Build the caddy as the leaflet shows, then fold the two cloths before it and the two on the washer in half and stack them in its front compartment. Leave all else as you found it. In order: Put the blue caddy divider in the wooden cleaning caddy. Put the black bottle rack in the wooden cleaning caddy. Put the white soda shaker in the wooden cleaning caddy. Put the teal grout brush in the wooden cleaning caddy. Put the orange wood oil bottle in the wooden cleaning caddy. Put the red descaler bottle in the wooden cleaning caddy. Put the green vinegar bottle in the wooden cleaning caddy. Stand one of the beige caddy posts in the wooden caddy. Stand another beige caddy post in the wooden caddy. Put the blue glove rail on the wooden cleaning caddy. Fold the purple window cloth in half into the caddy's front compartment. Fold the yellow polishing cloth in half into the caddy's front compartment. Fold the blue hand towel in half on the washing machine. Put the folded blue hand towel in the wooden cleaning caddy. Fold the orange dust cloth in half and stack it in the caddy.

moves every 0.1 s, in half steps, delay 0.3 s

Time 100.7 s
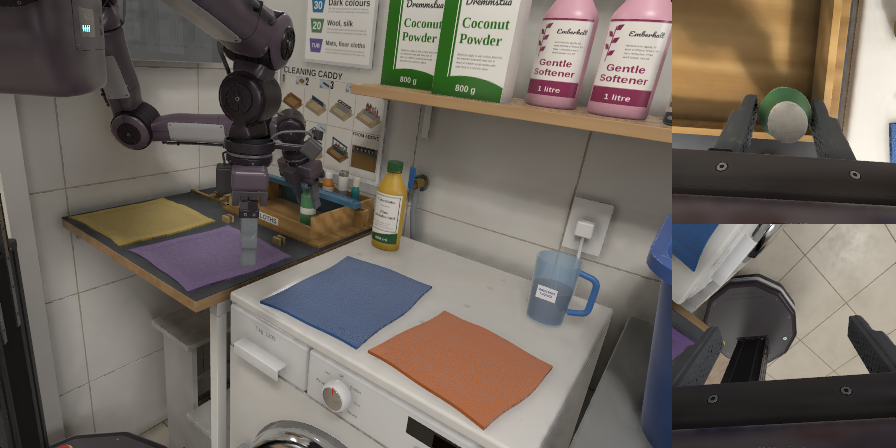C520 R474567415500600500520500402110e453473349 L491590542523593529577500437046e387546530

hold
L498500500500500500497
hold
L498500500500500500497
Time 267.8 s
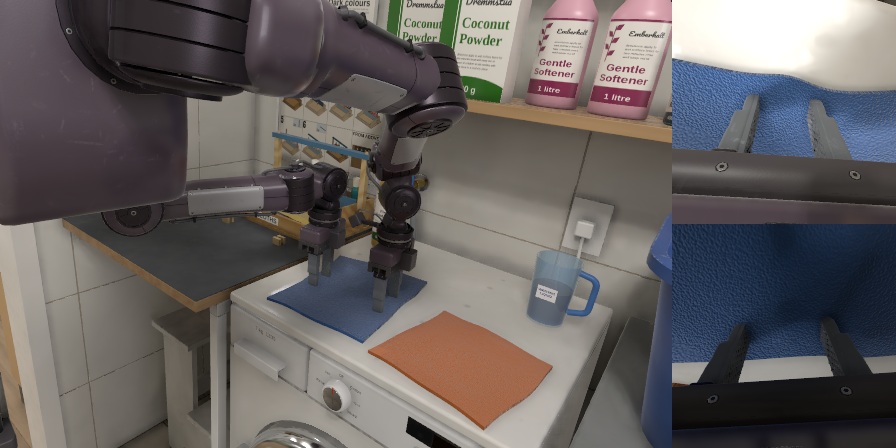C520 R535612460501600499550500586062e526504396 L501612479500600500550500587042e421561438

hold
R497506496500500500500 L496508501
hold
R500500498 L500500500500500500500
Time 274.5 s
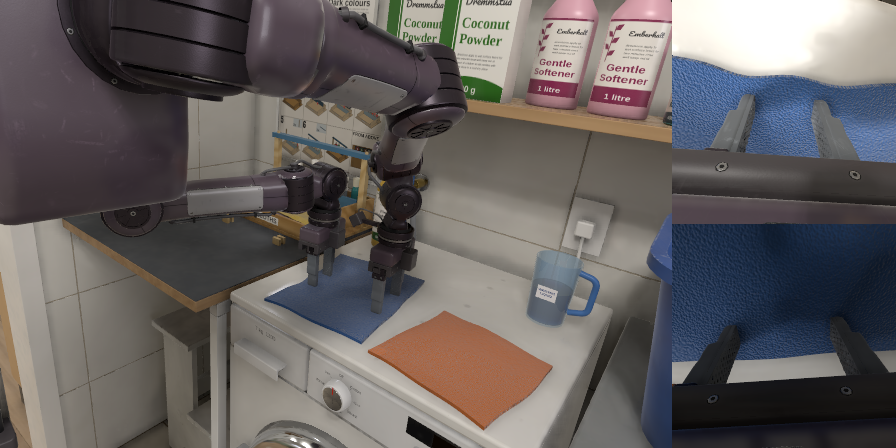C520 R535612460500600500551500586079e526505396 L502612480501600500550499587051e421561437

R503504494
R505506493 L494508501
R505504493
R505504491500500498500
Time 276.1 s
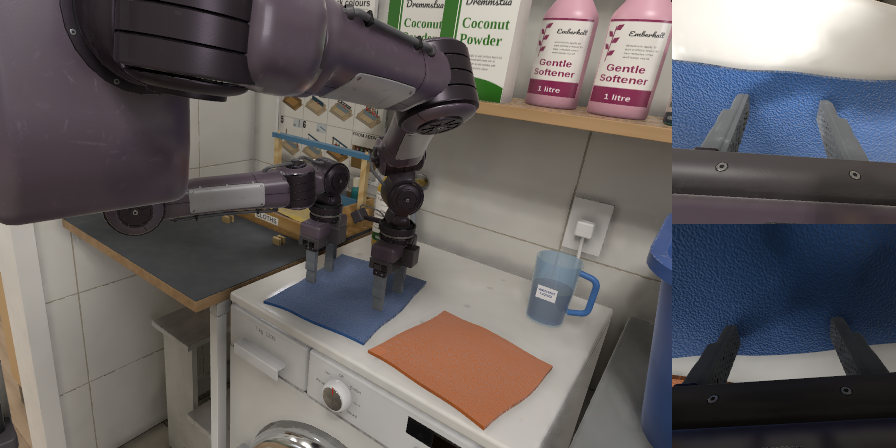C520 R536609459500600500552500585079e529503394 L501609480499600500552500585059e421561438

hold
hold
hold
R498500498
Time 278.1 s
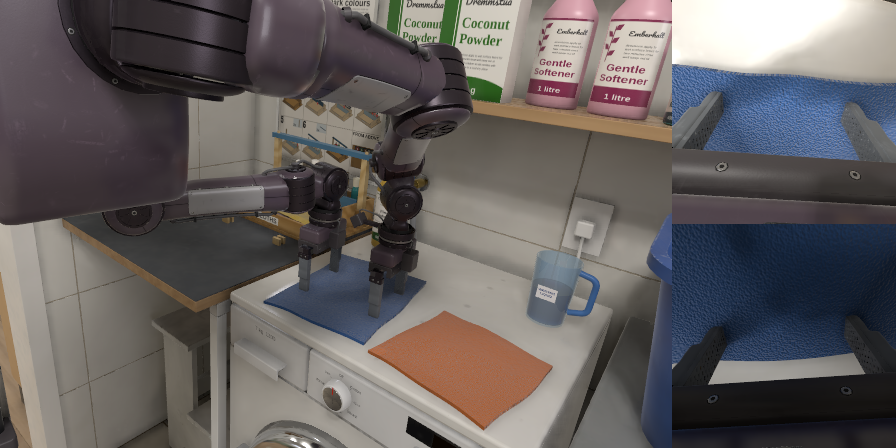C520 R536612459500600500552500585104e527505395 L501612480500600500553500585104e421561438

R498506498 L498506498
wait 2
R498506498500500500490 L498506498500500500490
R497506496500500500490 L498506498500500500490
R498506498500500500490 L498508498500500500490
R500506498500500500497
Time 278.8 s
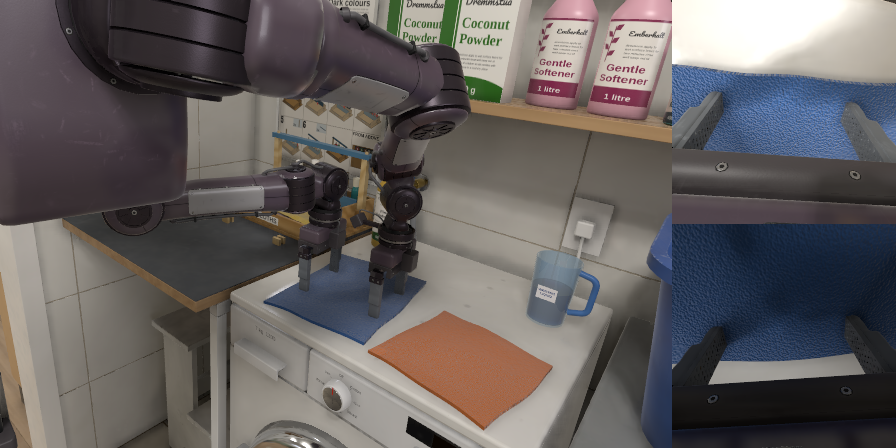C520 R536612459501600500552500585104e527505395 L501612480500600500553500585104e422561438

L498506498
L498506498500500502503
R497506496500500500492 L498506498500500502496
hold
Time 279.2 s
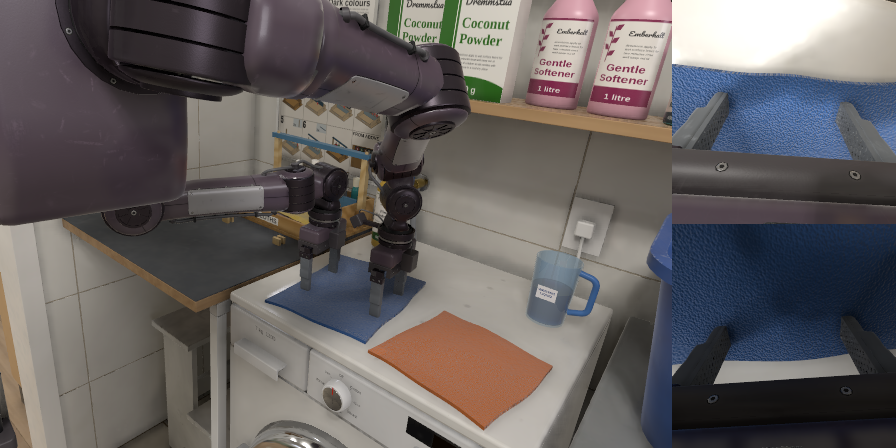C520 R536612459501600500552500585097e527505395 L501612479500600500553500585095e421561438

hold
hold
hold
hold
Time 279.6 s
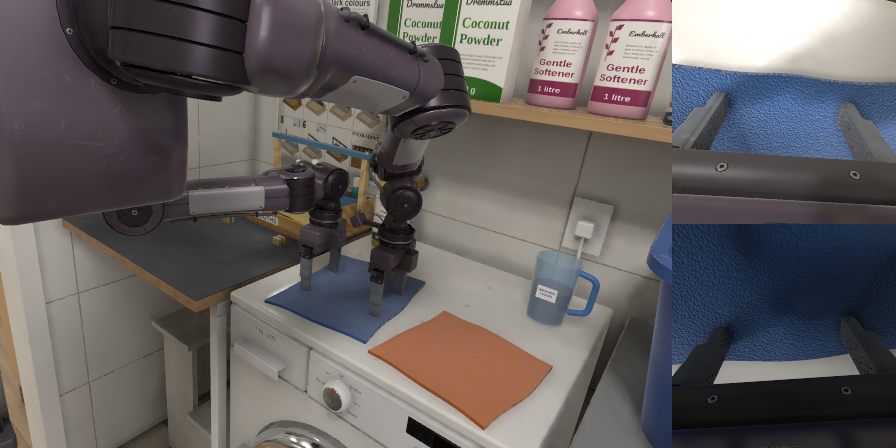C520 R536612459501600500552500585096e527505395 L502612479499600500553500585091e422561438

R499506496498500500493 L498508498500500500491
hold
R497506496500500500500 L496506499500500500503
hold
R497508496500500500494 L498508498500500500495
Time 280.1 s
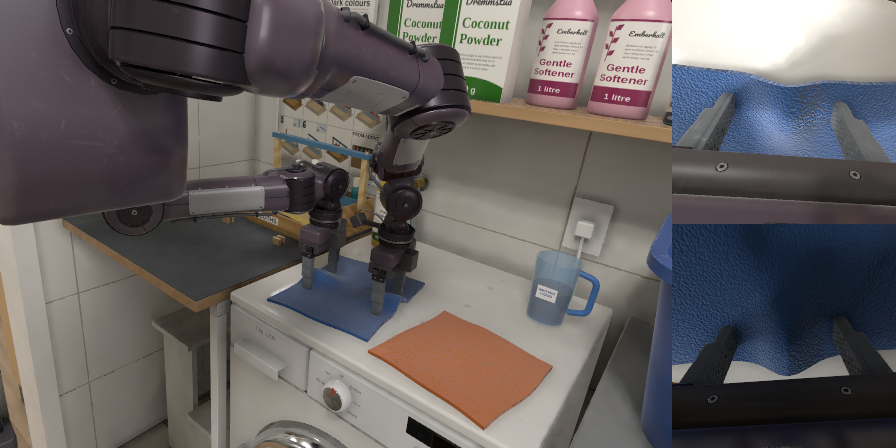C520 R536612459501600499552500585082e527505395 L502612479500600501553500585082e422561438

hold
R497506494 L496506499
hold
hold
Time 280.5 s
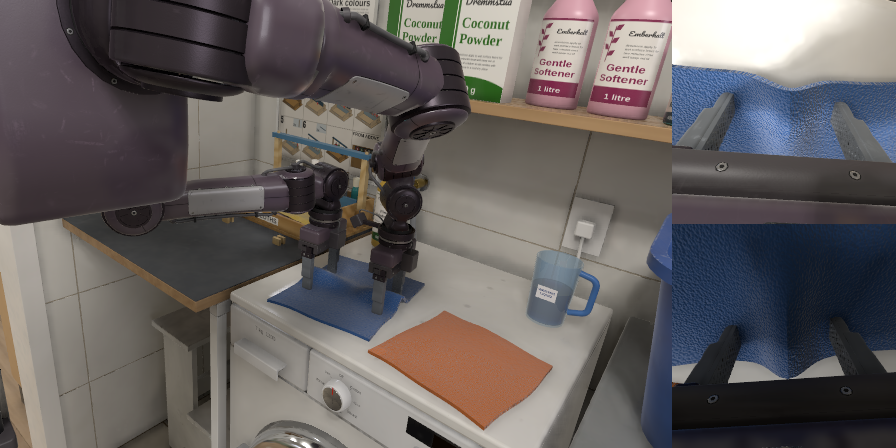C520 R536612459501600500552500585077e527505395 L502612479500600501553500585085e421561438

hold
R497508496500500500493 L498506500500500502492
hold
R497506496498500500493
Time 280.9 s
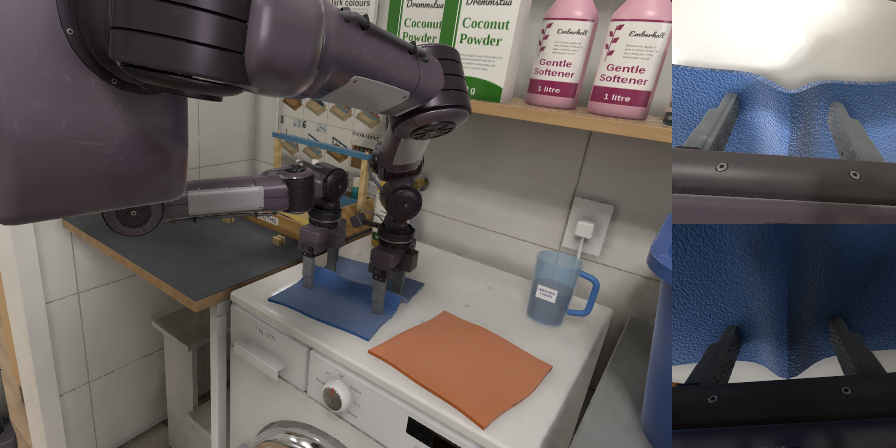C520 R536612459501600500552500585076e527505395 L501612479500600500553500585077e421561438

hold
hold
R497508494 L498508498
L498508498500500500503
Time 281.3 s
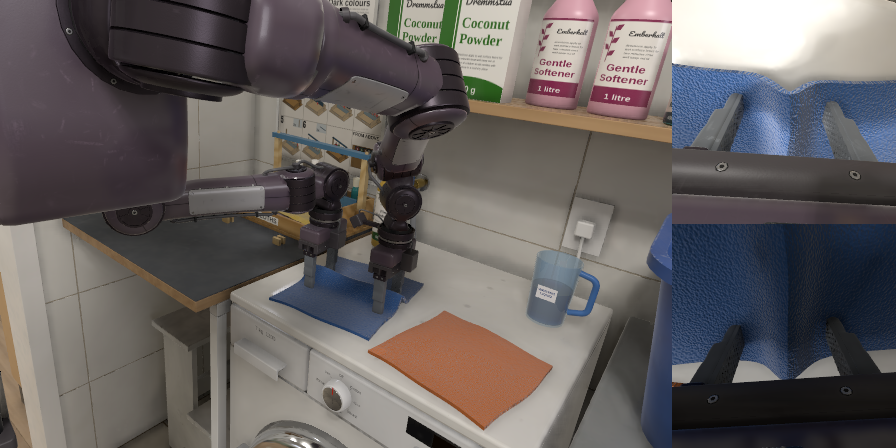C520 R536612459501600499552500585070e527505396 L502612479499600500553500585069e422561438

hold
hold
hold
hold
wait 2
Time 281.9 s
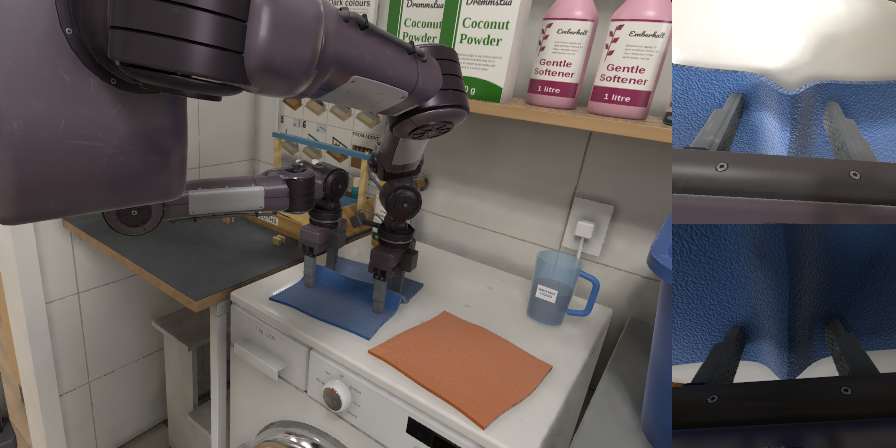C520 R536612459501600499552500585070e527505395 L502612479500600500553500585072e422561438

L496506499
R497508496500500502490 L496506499500500500490
hold
hold
L498508498
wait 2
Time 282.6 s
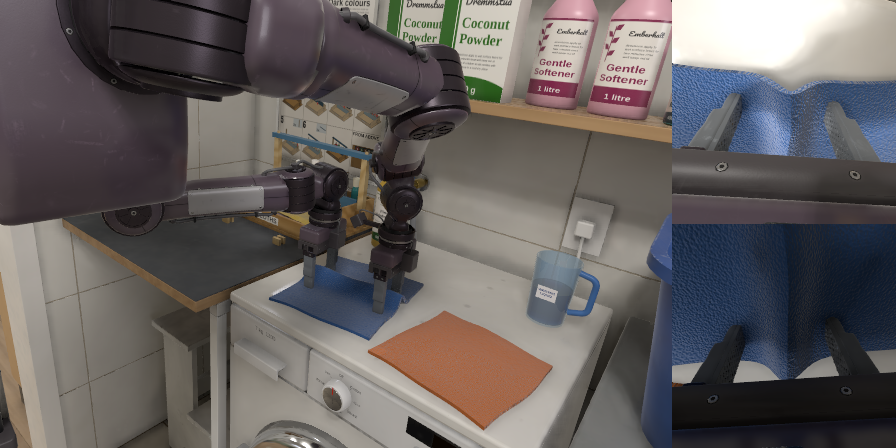C520 R536612459500600500552500585070e527505395 L501612479500600501553500585072e421561438

hold
hold
R497508494498500500490 L498506500500500500490
R497508494498500500490 L498506500500500500490
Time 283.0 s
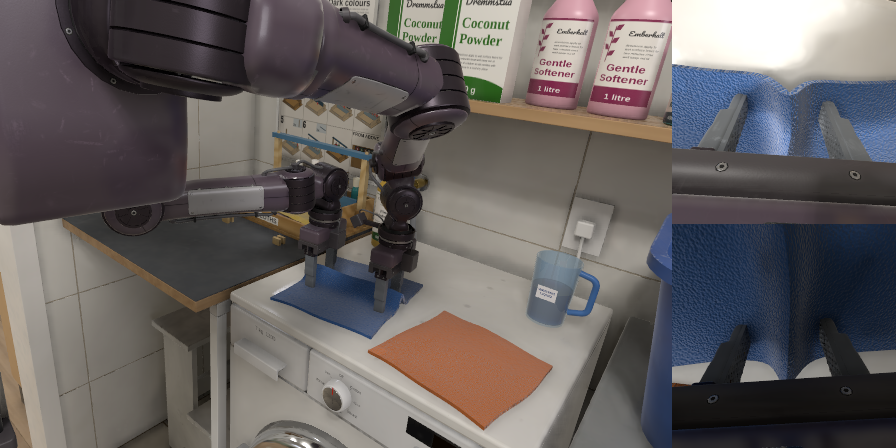C520 R536612459500600500552500585060e527505395 L502612479500600500553500585062e421561438

R499508496500500500500
hold
R497508494500500500490 L496508499500498502490
R497506494498500500490 L496508499500500502490
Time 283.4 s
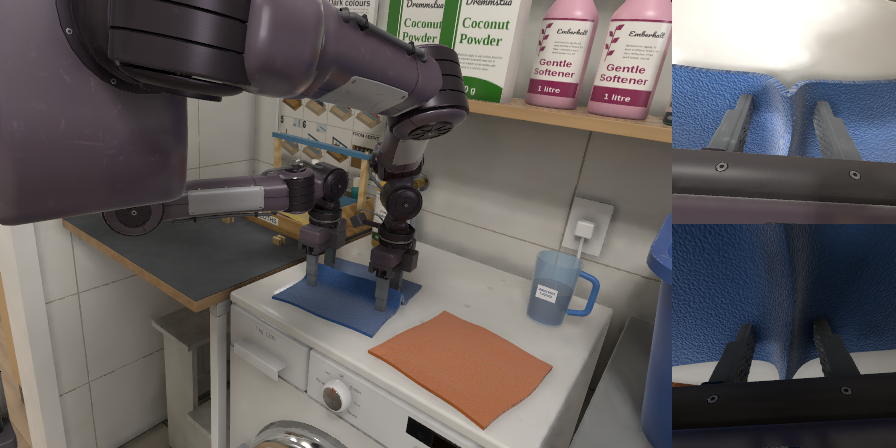C520 R536612459500600500552500585050e527505395 L502612480500600500553500585052e421561438

R499506494498500500490 L498508498500500500490
hold
R497508496 L496506499
R497508496500500500503
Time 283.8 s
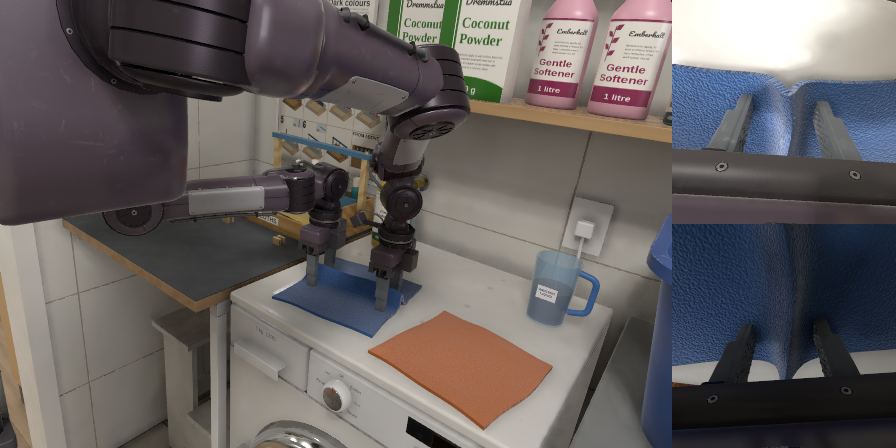C520 R536612459500600499552500585045e527505395 L502612480500600501552500585048e421561438

R497506496500500500492 L498508500500500502490
L498508500500500502490
L496508499500500500503
R497506496500500500490
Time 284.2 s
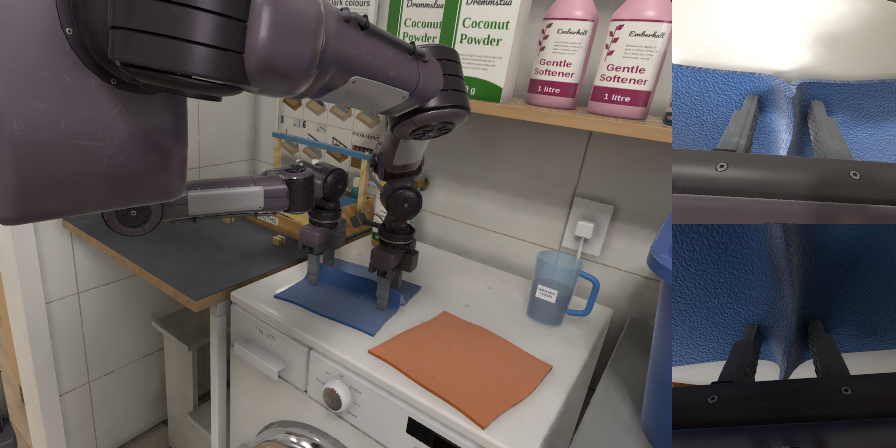C520 R536612459501600500552500585040e527505395 L502612479500600501552499585036e421561438

R497506496500500500490
L496506499
R497506496498500500490 L496506499498500502490
R497506496498500500490 L498508498
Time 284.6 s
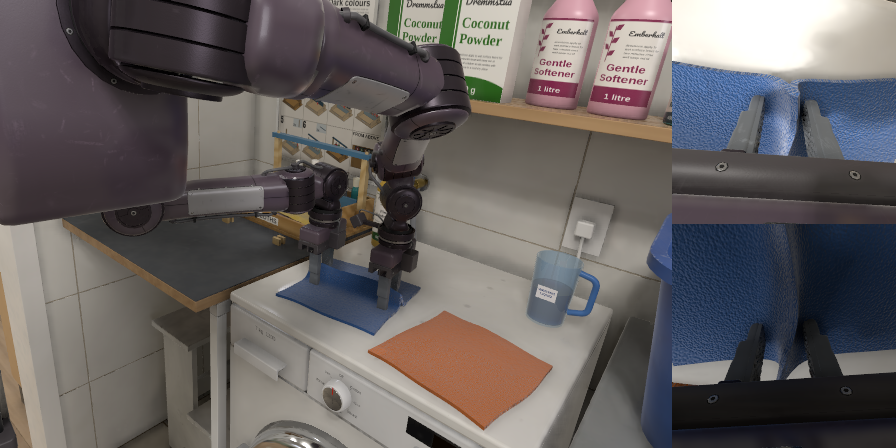C520 R536612459501600500552500585033e527505395 L502612480500600501552499585036e421561438

R497506496500500500490
hold
hold
hold
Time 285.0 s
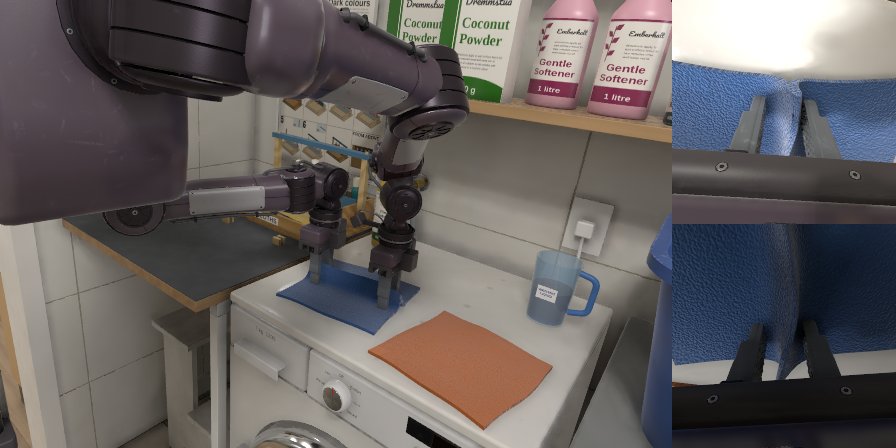C520 R536612459501600499552500585025e527505395 L502612480500600500552500585026e422561438

R499506496500500500490 L496506499500500500490
R499508496500500500490 L496508499500500500490
R497506496498500500490
hold
R500500500500500500500 L500500500500500500500
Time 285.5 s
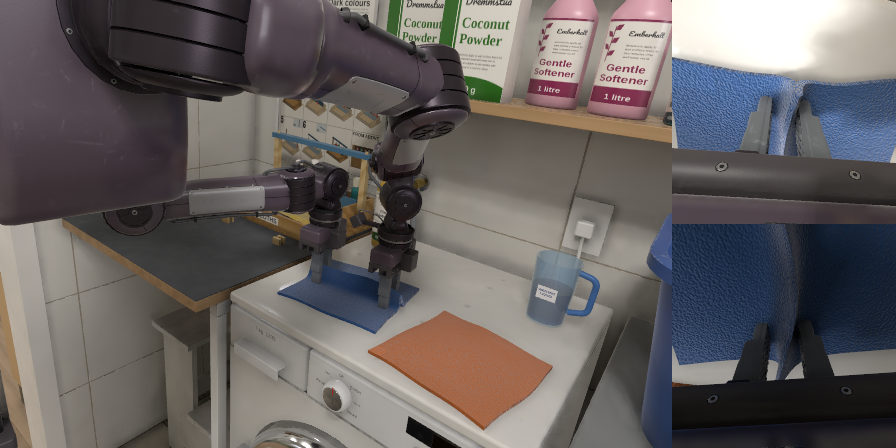C520 R536612459501600500552500586024e527505395 L502612479500600500552500585017e421561438

hold
hold
R497500496
hold
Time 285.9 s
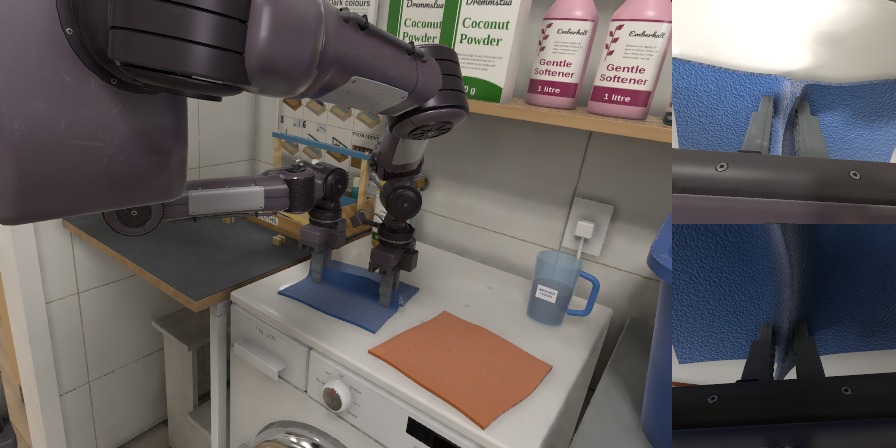C520 R536612459501600499552500586014e527505395 L502612479500600500552500585017e422561438

R497500496500500500503
R497502496 L498502498
R497504496 L498504498
R497504496 L498506498
R498504498500500500496
R498506498500500500491 L498506498500500500492
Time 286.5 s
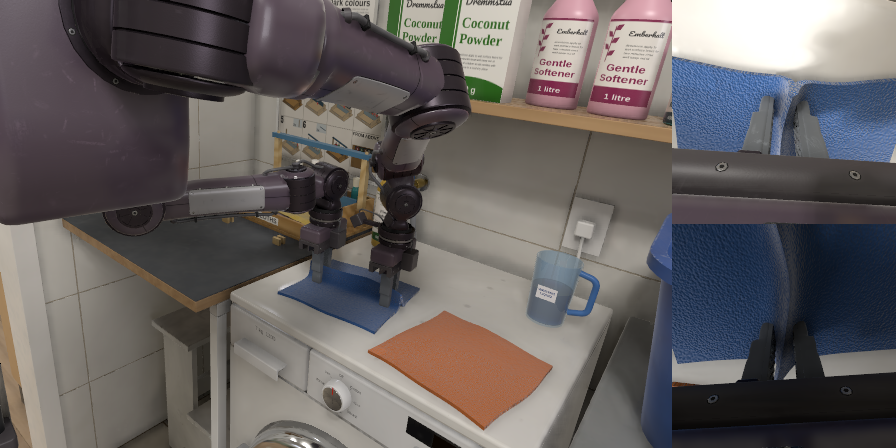C520 R536612459501600500552500586014e527505395 L502612480500600500552500585017e421561438

hold
L498508498
hold
R497506496
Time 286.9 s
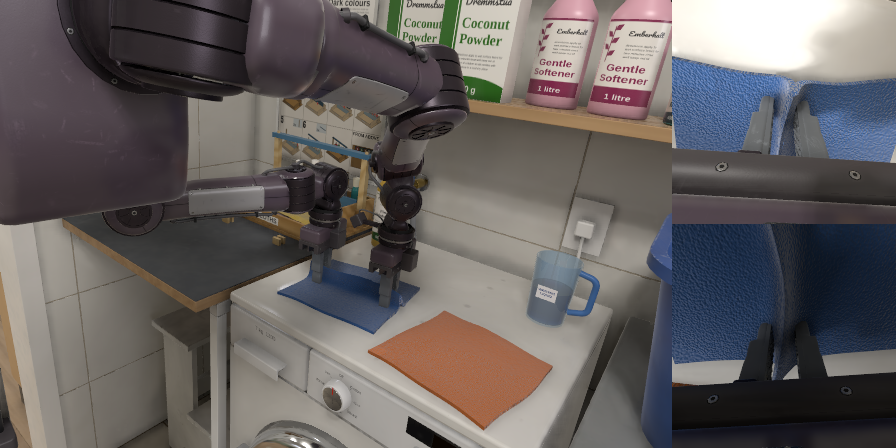C520 R536612459501600500552500585017e527505395 L502612480500600500552499585017e421561438

hold
hold
hold
hold
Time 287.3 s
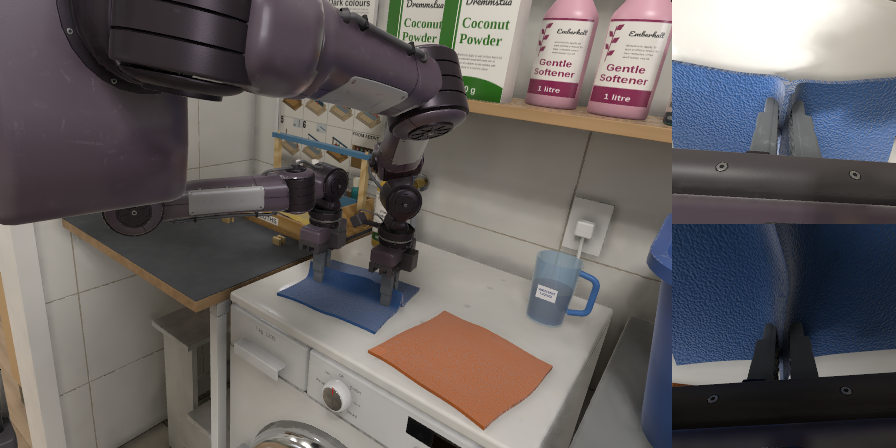C520 R536612460501600500552500586008e527505396 L502612480501600501552499585008e422561438

R497504496 L498506498
hold
hold
R497506496
hold
hold
R497504496 L497508496
hold
R497506496
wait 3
R497504496
hold
L496506499
R497506496
hold
hold
R497504496 L497508496
hold
hold
R497506496
hold
L498506498
hold
R497504496
hold
hold
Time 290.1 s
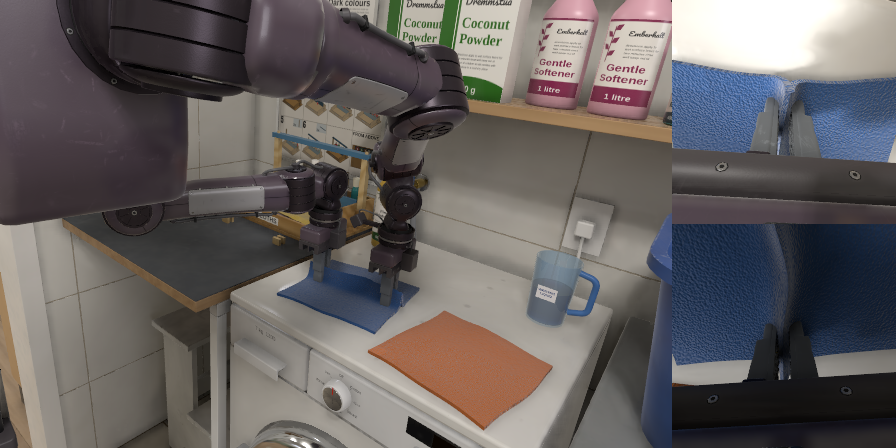C520 R536612460501600500552500585008e527505395 L502612480501600501552499585008e422561438

R497506496
hold
hold
hold
L497508496
hold
hold
R497504496 L498506498
hold
R497506496
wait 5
L497508496
hold
hold
L498506498
hold
hold
hold
hold
R497494496502498502500 L496496497
R497484496 L496486497500498500500
R499472496504500499495 L497472496504498499495
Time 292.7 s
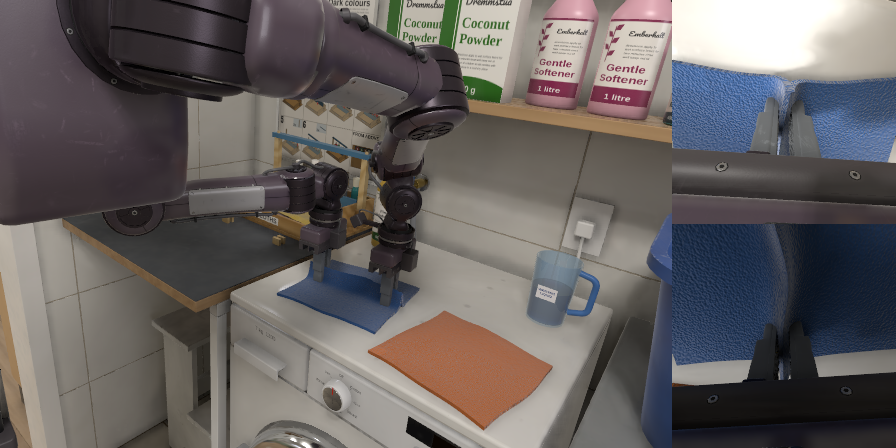C520 R536612460501600500552500585008e527505395 L502612480500600500552499585008e422561438

R497460494506500497500 L497460496506500497500
R495452495505500495500 L497452496505500495500
R495448495507500495500 L497448496507500495500
R497446494507500495500 L497446496507502495500
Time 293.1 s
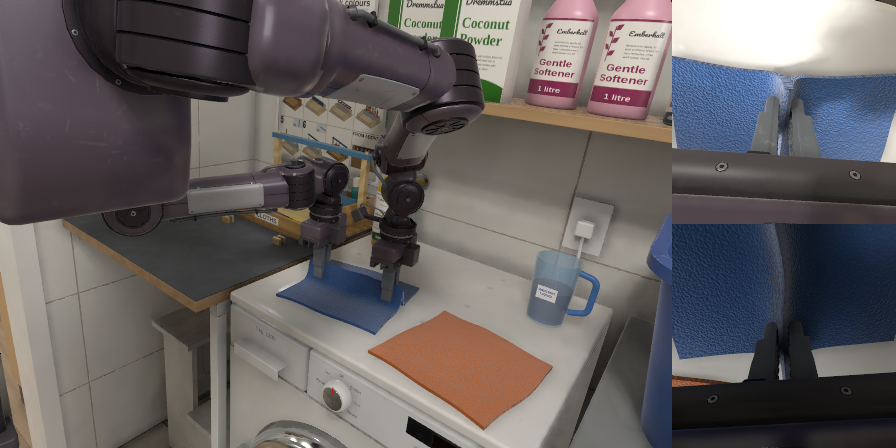C520 R536608459501600502551498586008e530503393 L502608479501600502551498586008e420562438

R497446492507502495500 L497446496507502495500
R495446491509504495500 L497448494509502495500
R494446487511506494500 L497448492511504494500
R493448479511508492500e520468465 L497448490511508492500
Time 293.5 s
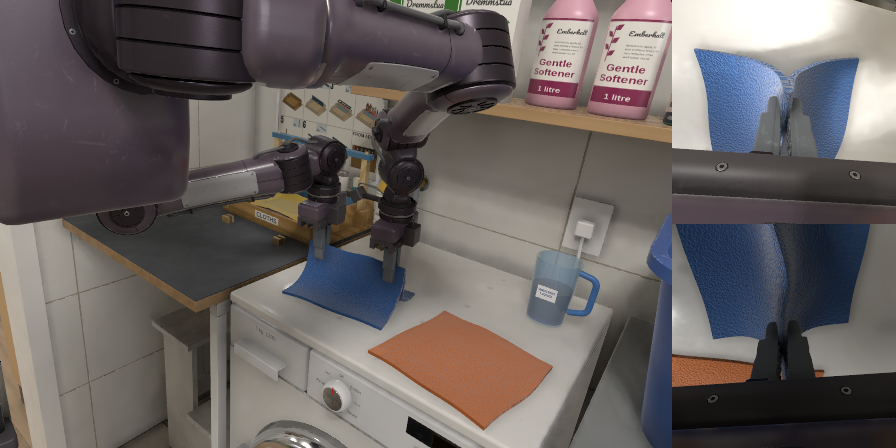C520 R535596458505600507551491586005e536496387 L501596479505600507552492585005e418562441

R490452473511510492500 L496450484511510492500
R483460464511512492500 L493460477511512492500
R480468454509512493500 L490468469511514492500
R477474449509514493500 L487476465509514493500
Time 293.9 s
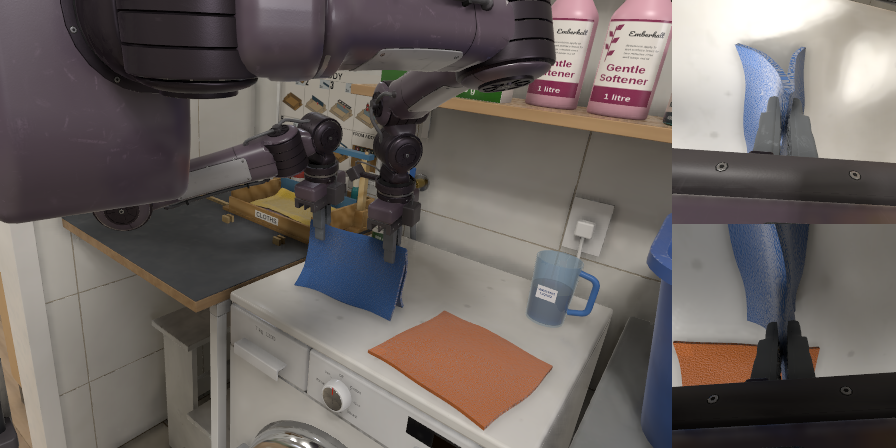C520 R534584455510598515555482582005e541488379 L501585477510598514555482582005e415561444

R473482445507516493500 L487482461507514493500
R473488447507514493500 L487486461507514495500
R476490453507512495500 L485490466507514495500
R481492460505510495500e504494483 L488494471505512495500
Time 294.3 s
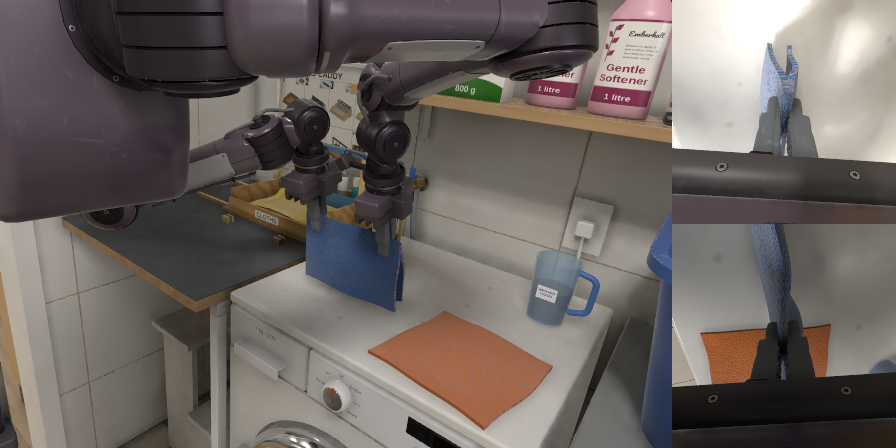C520 R530578445517596521561473574005e545485368 L499578470517596520561473574005e409562445

R484494468503510496500 L491494475504508497500
R487496476502508498500 L494494483502506498500
R492498483 L494496489502504498500
R495498491500502500500
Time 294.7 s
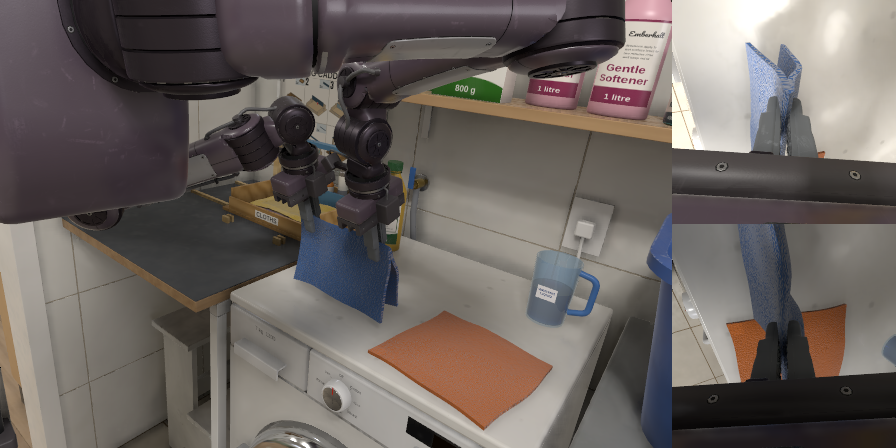C520 R525576435523594524566467567005e547484362 L497576463523595523567468567005e403563446

L498498498502502500500
R498498500502502498500
hold
hold
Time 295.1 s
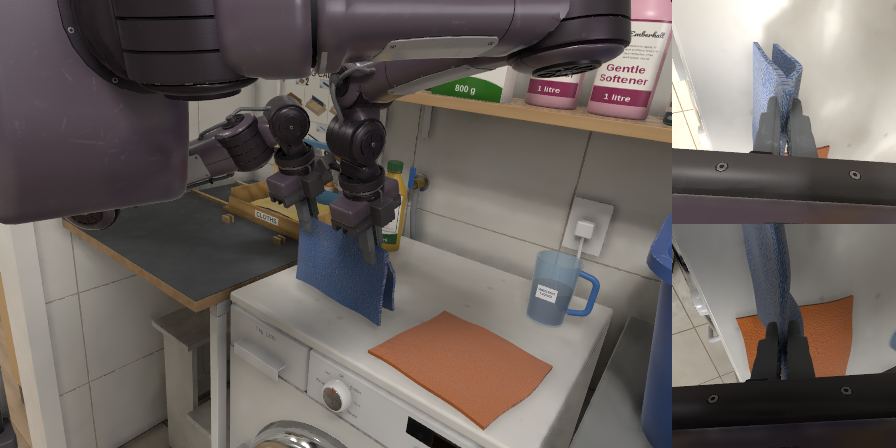C520 R523575432524594523568467565005e547484361 L496576461524594523568467565005e402563446

hold
hold
hold
hold
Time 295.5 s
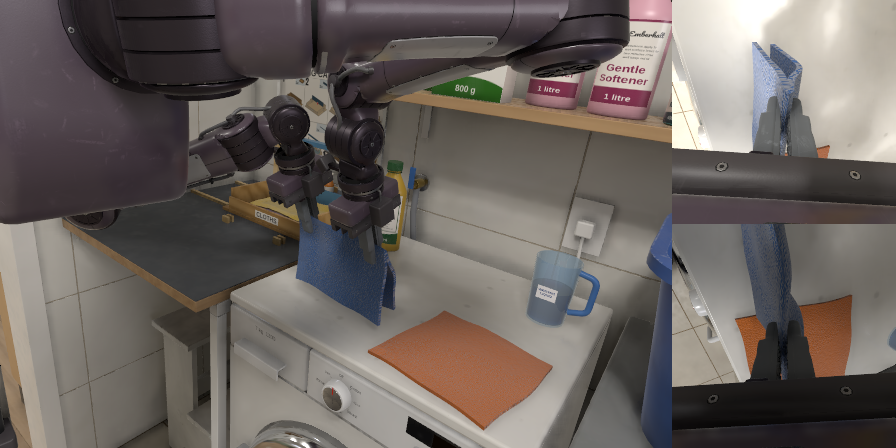C520 R523575432525594524568466565005e547484361 L496576461524594523568466565005e402563446

hold
hold
hold
hold
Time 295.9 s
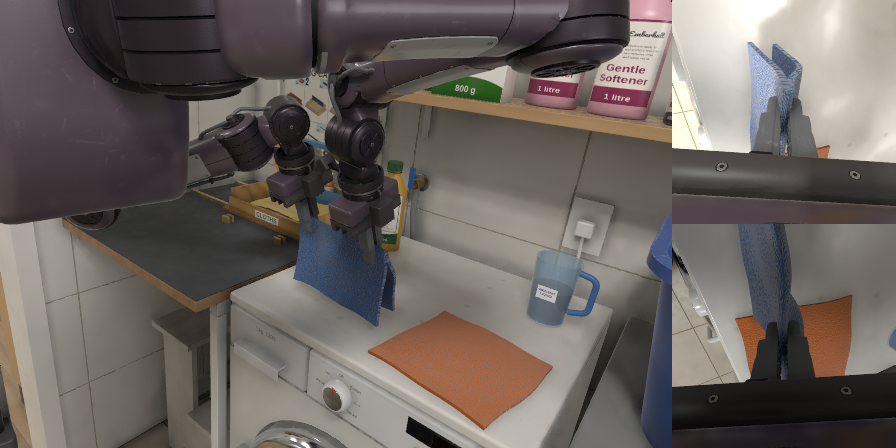C520 R523576432525594524568466565005e547484361 L496576461524594523568466565005e402563446

hold
hold
hold
B500505502
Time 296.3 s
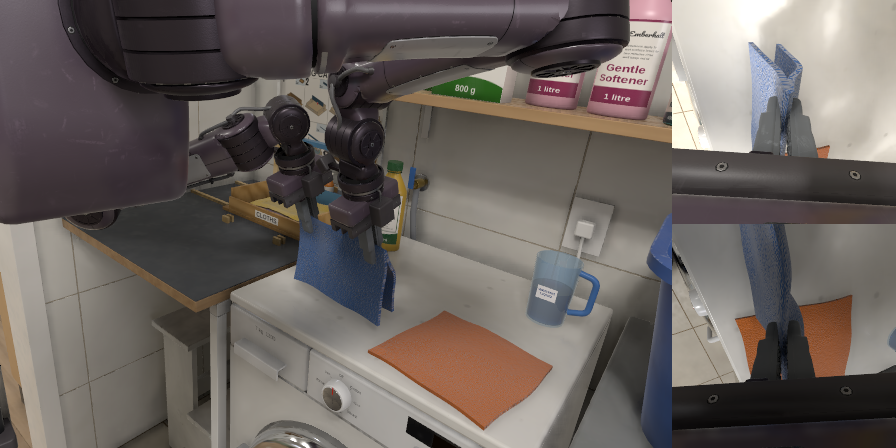C520 R523576432525594524568466565005e547484361 L496576461524594523568466565005e402563446

B500516505
B500528508
L489500508 B500538511
B500547514
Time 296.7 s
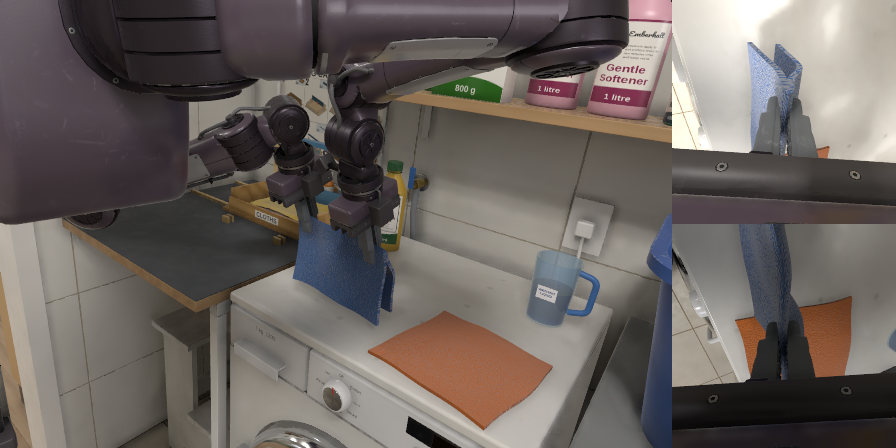C520 R523576433524594524568466565005e547484362 L495576461524594524568467565005e401563447

B500554516
B500558516
B500559517
B500557517
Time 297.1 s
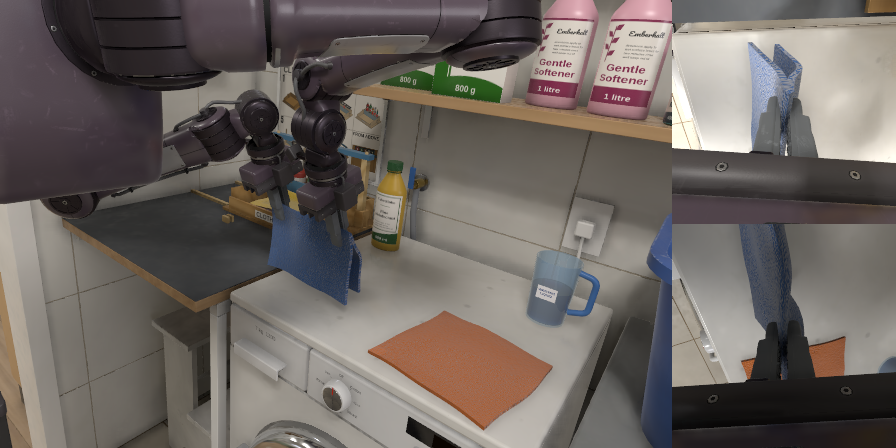C520 R507575450524594525565466568005e536484378 L478576478523594524565467568005e387563457

B500553516
B500548514
B500540512
B500531509
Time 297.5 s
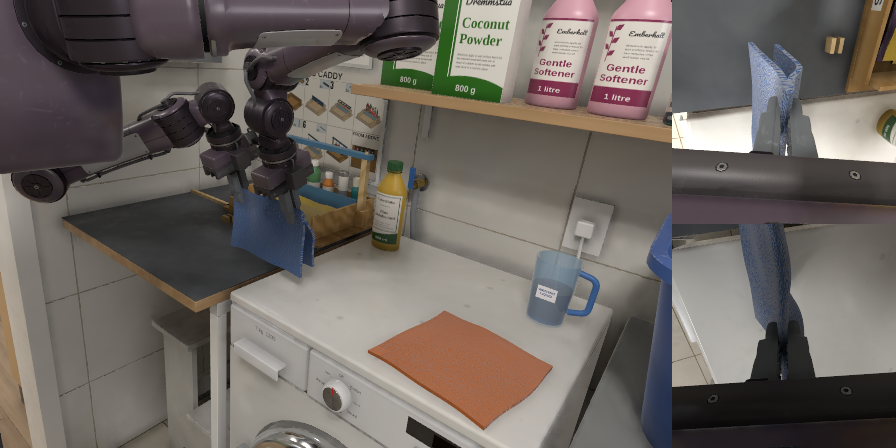C520 R484575473522594526562466571005e517484402 L454576499522594525562467571005e364563474

B500520506
B500509502
B505506500
B514514500
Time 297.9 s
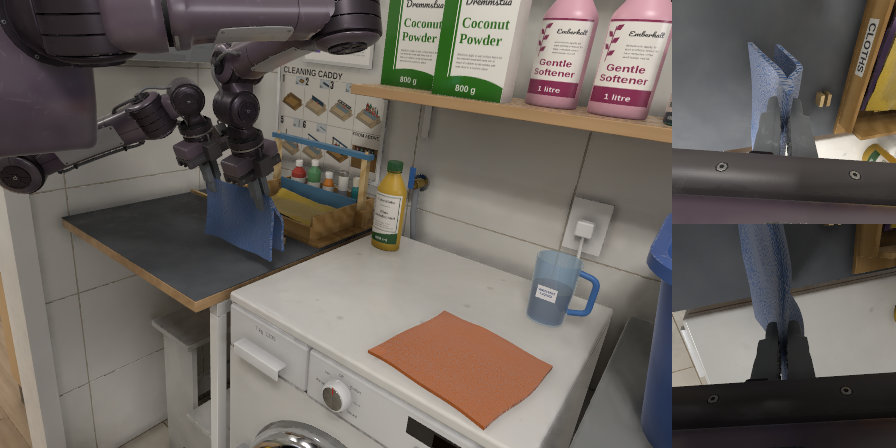C520 R468575488522594526559466573005e503484418 L438576513521594526560467573005e347563485

B525526500
B533535500
R488500516498498498500 B537540500
B536541501
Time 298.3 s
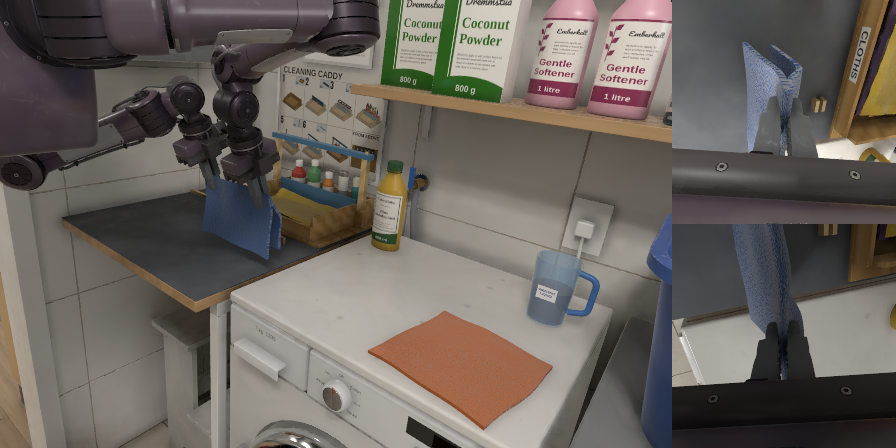C520 R468575494521594528560465572005e500484429 L437575519520594527560466573005e345563494

R499498492 B532536500
R502496486 B525527500
B516516500
B505506500
